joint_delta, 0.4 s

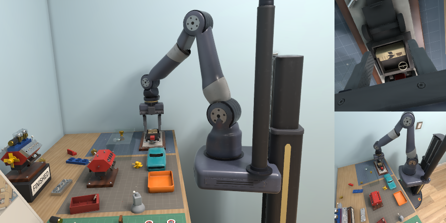R joints 21 22 107 0 51 57, 389 -129 60, 0 0 -100, -98 -21 0, 54. Torso joints 464. Base. Camera 82 1093 426, 18 -96 -22, -98 -18 -3

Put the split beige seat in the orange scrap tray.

R499500500500501501483 B500500500
